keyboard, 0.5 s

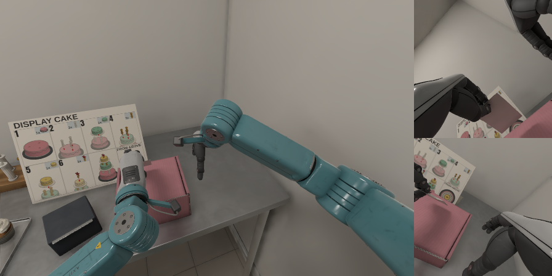R -26 383 422, -13 99 -4, -15 2 99, 92, tips 15 -6 124, 21 100 125, 4 100 125. L -201 367 401, -31 58 76, 21 82 -54, 0, tips 15 -41 123, 21 -52 125, 4 -53 125. Base. Head -9 35. Camera 1443, 0 57 82, 100 0 0

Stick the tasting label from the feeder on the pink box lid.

L> d14 f8 w17 e2 thumb -1 1 0 index 1 1 -1
